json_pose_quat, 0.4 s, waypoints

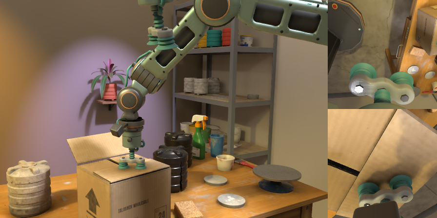R 648 -280 195, 0 0 -100, -98 -21 0, 40. L 468 28 507, -5 -27 -96, 57 -80 19, 40. Camera 325 493 478, 28 -95 -14, -96 -29 0
{"right": {"position": [0.648, -0.280, 0.195], "rotation": [0.001, -0.778, 0.628, 0.001], "gripper": 0.040}, "left": {"position": [0.468, 0.028, 0.507], "rotation": [0.123, 0.946, 0.294, -0.066], "gripper": 0.040}}

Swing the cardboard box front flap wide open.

{"right": {"position": [0.648, -0.280, 0.186], "rotation": [0.003, -0.779, 0.628, 0.000], "gripper": 0.000}}
